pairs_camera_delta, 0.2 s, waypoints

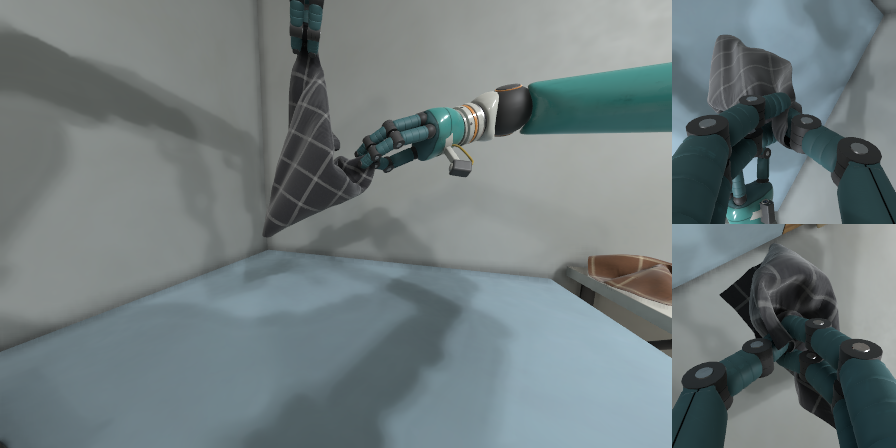R 48 -102 347, -94 33 -4, -8 -35 -93, 0, tips 0 -5 146, 12 6 149, -12 0 145. L -43 -258 316, -16 86 48, -8 -50 86, 0, tips 0 2 145, 12 -4 147, -12 -6 147. Base. Head -5 8. Camera 197, 0 -99 -14

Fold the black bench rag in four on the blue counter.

R: position x=+0 y=-1 z=+0 rotation rx=+0.0 ry=-0.1 rz=+0.3 grip=+1 thumb thumb_x=+0 thumb_y=+30 thumb_z=-20 index index_x=+0 index_y=-29 index_z=-16 middle middle_x=+0 middle_y=-20 middle_z=-12 | L: position x=+0 y=+0 z=+0 rotation rx=+0.1 ry=-0.3 rz=+0.3 thumb thumb_x=+0 thumb_y=-28 thumb_z=-19 index index_x=+0 index_y=+23 index_z=-13 middle middle_x=+0 middle_y=+23 middle_z=-14
